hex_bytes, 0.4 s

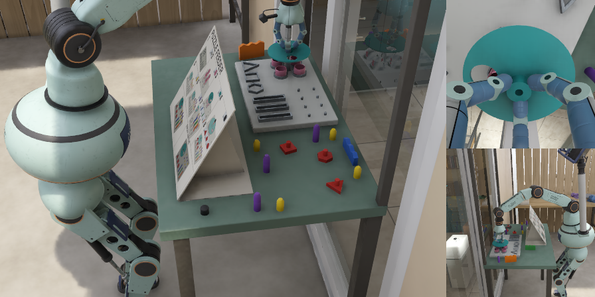R 179 867 1581, 1 100 1, 16 -1 99, 21, tips 0 -19 146, 15 9 146, -17 9 146. Base. Camera 978, -2 63 78, 100 3 0

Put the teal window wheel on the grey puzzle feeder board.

7FC8068B5800800800F508008008008097F380A800800800800800800
